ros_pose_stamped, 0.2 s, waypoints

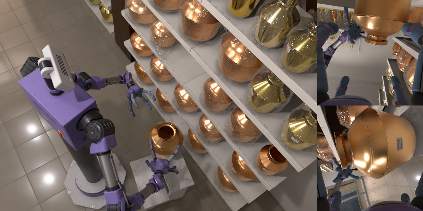R 360 -419 715, 78 47 -41, -61 45 -65, 195, tips 0 -135 163, 139 0 161, 1 141 161, -134 1 165. L 511 -89 763, -30 -95 -11, 60 -10 -79, 179, tips 0 100 179, 100 0 179, 0 -99 179, -99 0 179. Camera -235 -795 2514, 41 31 -86, 67 -74 5
right_pose: {position: {x: 0.3605, y: -0.4189, z: 0.7145}, orientation: {x: -0.518, y: 0.661, z: -0.067, w: 0.539}}
right_gripper: {position: 0.1954}
right_thumb: {thumb_x: 0.0000, thumb_y: -0.1353, thumb_z: 0.1633}
right_index: {index_x: 0.1386, index_y: -0.0001, index_z: 0.1613}
right_middle: {middle_x: 0.0006, middle_y: 0.1406, middle_z: 0.1606}
right_ring: {ring_x: -0.1335, ring_y: 0.0007, ring_z: 0.1653}
left_pose: {position: {x: 0.5112, y: -0.0890, z: 0.7630}, orientation: {x: 0.341, y: 0.663, z: -0.657, w: 0.113}}
left_gripper: {position: 0.1790}
left_thumb: {thumb_x: 0.0000, thumb_y: 0.0995, thumb_z: 0.1787}
left_index: {index_x: 0.0997, index_y: 0.0004, index_z: 0.1793}
left_middle: {middle_x: 0.0000, middle_y: -0.0991, middle_z: 0.1790}
left_ring: {ring_x: -0.0993, ring_y: 0.0000, ring_z: 0.1793}

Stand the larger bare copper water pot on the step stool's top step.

right_pose: {position: {x: 0.3437, y: -0.4300, z: 0.7185}, orientation: {x: -0.516, y: 0.659, z: -0.067, w: 0.543}}
right_thumb: {thumb_x: 0.0000, thumb_y: -0.1353, thumb_z: 0.1637}
right_index: {index_x: 0.1400, index_y: -0.0001, index_z: 0.1602}
right_middle: {middle_x: 0.0013, middle_y: 0.1397, middle_z: 0.1604}
right_ring: {ring_x: -0.1337, ring_y: 0.0006, ring_z: 0.1651}
left_pose: {position: {x: 0.5163, y: -0.0731, z: 0.7698}, orientation: {x: 0.341, y: 0.661, z: -0.659, w: 0.113}}
left_gripper: {position: 0.1786}
left_thumb: {thumb_x: 0.0000, thumb_y: 0.0989, thumb_z: 0.1790}
left_index: {index_x: 0.0987, index_y: 0.0013, index_z: 0.1792}
left_middle: {middle_x: 0.0000, middle_y: -0.0995, middle_z: 0.1789}
left_ring: {ring_x: -0.0997, ring_y: 0.0000, ring_z: 0.1792}
